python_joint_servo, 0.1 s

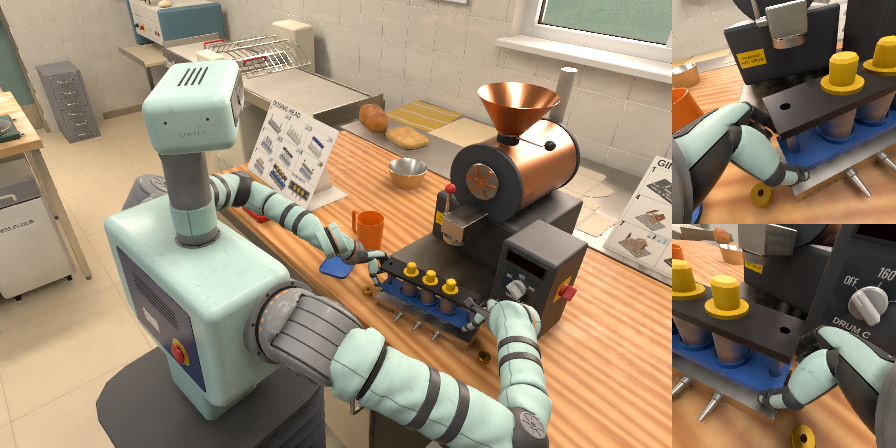R joints 31 63 -39 94 94 -43 37, 504 -256 70, -8 53 -84, 99 12 -2, 31, tips 14 10 104, 14 70 105, 6 38 53. L joints 62 36 -79 104 38 -64 136, 476 -25 69, 5 -55 -83, -99 -11 1, 31, tips 13 -10 104, 12 -70 105, 5 -37 53. Torso joints 346. Base. Camera -247 -559 870, 58 58 -57, 70 -71 -1
right.servo_j([0.535, 1.095, -0.689, 1.645, 1.641, -0.756, 0.641])
right.gripper.move(0.031)
right.move_thumb(0.014, 0.010, 0.104)
right.move_index(0.014, 0.070, 0.105)
right.move_middle(0.006, 0.038, 0.053)
left.servo_j([1.086, 0.630, -1.387, 1.814, 0.655, -1.120, 2.368])
left.gripper.move(0.031)
left.move_thumb(0.013, -0.010, 0.104)
left.move_index(0.012, -0.070, 0.105)
left.move_middle(0.005, -0.037, 0.053)
torso.move(0.346)
base.move(0.000, 0.000, 0.000)

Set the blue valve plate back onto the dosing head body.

right.servo_j([0.533, 1.089, -0.691, 1.640, 1.638, -0.753, 0.637])
right.gripper.move(0.016)
right.move_thumb(0.017, 0.041, 0.096)
right.move_index(0.016, 0.039, 0.098)
left.servo_j([1.078, 0.626, -1.385, 1.811, 0.649, -1.127, 2.375])
left.gripper.move(0.016)
left.move_thumb(0.015, -0.041, 0.096)
left.move_index(0.016, -0.039, 0.097)
left.move_middle(0.005, -0.038, 0.053)
